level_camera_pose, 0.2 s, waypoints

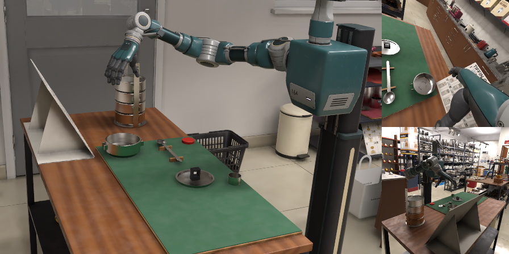R -202 489 1792, 0 100 -4, -39 -4 -92, 96, tips 15 -29 113, 22 122 113, 4 123 115, -13 123 111, -29 118 92. Base. Camera 737, 2 34 94, 100 -5 0
R449622698500600496461496408096t500500500i500500500m500500500r500500500l500500500 B500500500

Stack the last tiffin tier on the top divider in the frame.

R450632689500600496473496404096t500501500l500501499
